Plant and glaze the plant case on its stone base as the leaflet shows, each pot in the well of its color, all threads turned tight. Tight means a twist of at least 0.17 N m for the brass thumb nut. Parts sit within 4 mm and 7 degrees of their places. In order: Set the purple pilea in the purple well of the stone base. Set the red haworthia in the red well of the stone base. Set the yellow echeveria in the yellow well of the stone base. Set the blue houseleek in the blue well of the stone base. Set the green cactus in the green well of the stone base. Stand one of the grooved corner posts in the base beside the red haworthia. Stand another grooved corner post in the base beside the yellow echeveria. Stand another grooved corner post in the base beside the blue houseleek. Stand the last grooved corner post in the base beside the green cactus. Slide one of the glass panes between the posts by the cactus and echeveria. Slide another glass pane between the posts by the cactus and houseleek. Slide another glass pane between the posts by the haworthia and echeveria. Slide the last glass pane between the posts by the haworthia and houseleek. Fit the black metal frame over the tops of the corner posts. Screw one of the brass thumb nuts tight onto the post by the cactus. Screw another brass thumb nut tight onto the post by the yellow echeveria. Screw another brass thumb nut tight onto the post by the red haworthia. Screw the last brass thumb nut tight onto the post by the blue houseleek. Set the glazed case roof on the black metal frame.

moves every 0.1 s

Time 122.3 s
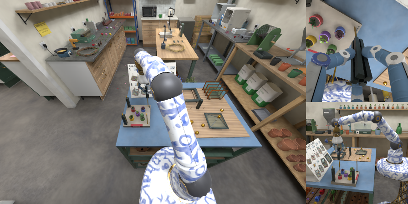C549 R487626386507600501600493501016t500488646i515509646m484509646e511554309 E500549

hold
Rt500503498
hold
hold
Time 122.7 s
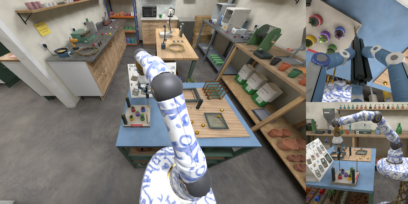C549 R488626385507600502600493501016t500488646i515509646m484509646e511554308 E500549

R501501500
R501507500
R500515500
R499524500499499500500
